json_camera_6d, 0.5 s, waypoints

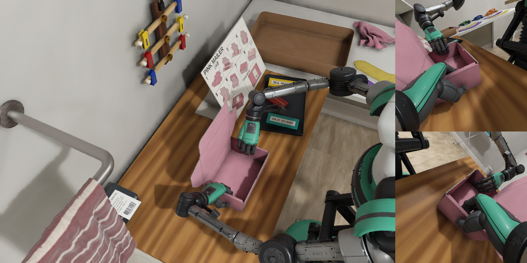R 216 74 1387, 3 62 79, -25 77 -59, 4, tips 15 37 124, 21 58 124, 4 55 125, -12 51 120, -28 56 109. L 111 263 1271, 45 55 70, -51 81 -30, 2, tips 18 -42 121, 20 -60 125, 5 -59 124, -12 -58 120, -28 -64 108. Base. Camera 1195, -4 -62 -79
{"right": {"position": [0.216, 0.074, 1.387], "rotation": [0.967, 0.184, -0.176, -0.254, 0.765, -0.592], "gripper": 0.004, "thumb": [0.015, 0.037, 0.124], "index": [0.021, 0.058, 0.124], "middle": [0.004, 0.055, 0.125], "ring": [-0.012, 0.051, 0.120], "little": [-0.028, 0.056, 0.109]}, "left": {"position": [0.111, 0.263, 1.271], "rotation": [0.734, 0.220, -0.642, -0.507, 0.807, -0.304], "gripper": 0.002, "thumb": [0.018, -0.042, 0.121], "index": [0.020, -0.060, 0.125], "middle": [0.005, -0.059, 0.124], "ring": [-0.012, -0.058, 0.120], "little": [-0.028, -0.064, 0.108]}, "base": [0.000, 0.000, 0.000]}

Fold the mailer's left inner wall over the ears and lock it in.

{"right": {"position": [0.214, 0.074, 1.388], "rotation": [0.967, 0.184, -0.177, -0.254, 0.765, -0.592], "gripper": 0.000, "thumb": [0.016, 0.059, 0.115], "index": [0.020, 0.045, 0.118], "middle": [0.004, 0.049, 0.122], "ring": [-0.011, 0.049, 0.118], "little": [-0.028, 0.056, 0.109]}, "left": {"position": [0.109, 0.263, 1.271], "rotation": [0.734, 0.221, -0.642, -0.508, 0.806, -0.304], "gripper": 0.000, "thumb": [0.020, -0.067, 0.107], "index": [0.020, -0.042, 0.117], "middle": [0.005, -0.053, 0.121], "ring": [-0.012, -0.056, 0.120], "little": [-0.027, -0.063, 0.108]}, "base": [0.000, 0.000, 0.000]}
